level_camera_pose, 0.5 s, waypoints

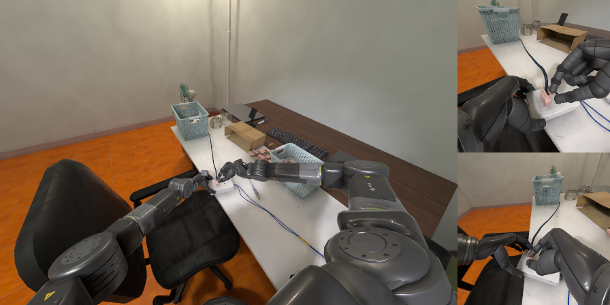R -32 556 491, -66 74 -15, -27 -5 96, 0, tips 15 35 125, 16 55 124, 7 44 75, -10 40 66, -22 39 59. L -71 614 496, 58 80 14, 24 0 -97, 64, tips 15 -8 125, 21 -88 126, 4 -88 125, -12 -85 121, -27 -84 109. Camera 646, 1 63 78, 100 -2 0
R492639373434574485473495596000t500500500i500500500m500500500r500500500l500500500 L482654374558580514524500403064t500500500i500500500m500500500r500500500l500500500

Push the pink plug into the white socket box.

R492638373435574484473496596004t500501499i497510503 L482654374558580514524500403049t500474497i499515499m500510499r501505500
